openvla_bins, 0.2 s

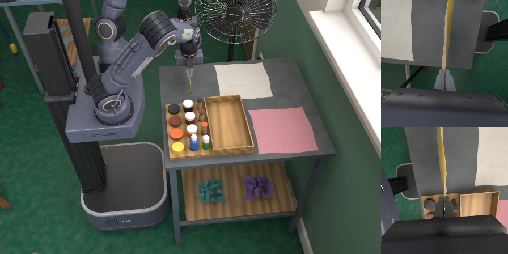R -5 -232 1609, 1 58 81, 100 -8 5, 2. L -24 -400 1755, 2 71 71, -100 8 -5, 2. Base. Camera 1238, -1 -65 -76

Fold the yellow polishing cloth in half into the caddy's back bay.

129 128 127 128 128 128 8 128 128 127 128 128 128 8 128 128 128
